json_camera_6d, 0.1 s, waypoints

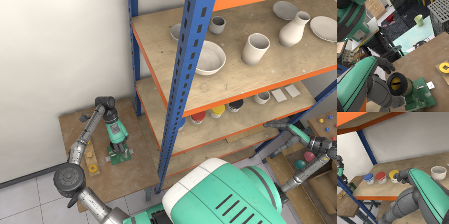R 421 108 1028, -86 34 38, -21 -92 33, 96, tips 15 -12 123, 21 106 124, 4 106 125, -13 107 122, -28 104 102. L -234 142 1137, -7 47 88, -46 -80 39, 67, tips 15 -6 125, 24 -87 125, 6 -87 126, -10 -41 62, -21 -39 57. Camera 2058, 8 -47 -88
{"right": {"position": [0.421, 0.108, 1.028], "rotation": [-0.464, -0.205, -0.862, -0.215, -0.918, 0.334], "gripper": 0.096, "thumb": [0.015, -0.012, 0.123], "index": [0.021, 0.106, 0.124], "middle": [0.004, 0.106, 0.125], "ring": [-0.013, 0.107, 0.122], "little": [-0.028, 0.104, 0.102]}, "left": {"position": [-0.234, 0.142, 1.137], "rotation": [-0.885, 0.376, -0.276, -0.460, -0.799, 0.387], "gripper": 0.067, "thumb": [0.015, -0.006, 0.125], "index": [0.024, -0.087, 0.125], "middle": [0.006, -0.087, 0.126], "ring": [-0.010, -0.041, 0.062], "little": [-0.021, -0.039, 0.057]}}

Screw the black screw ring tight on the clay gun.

{"right": {"position": [0.420, 0.109, 1.028], "rotation": [-0.459, -0.208, -0.864, -0.223, -0.914, 0.339], "gripper": 0.096, "thumb": [0.015, -0.012, 0.123], "index": [0.021, 0.106, 0.124], "middle": [0.004, 0.106, 0.125], "ring": [-0.013, 0.107, 0.122], "little": [-0.028, 0.104, 0.102]}, "left": {"position": [-0.234, 0.143, 1.137], "rotation": [-0.434, 0.779, -0.452, -0.897, -0.417, 0.143], "gripper": 0.066, "thumb": [0.015, -0.006, 0.125], "index": [0.024, -0.087, 0.125], "middle": [0.006, -0.088, 0.126], "ring": [-0.010, -0.041, 0.065], "little": [-0.021, -0.039, 0.060]}}
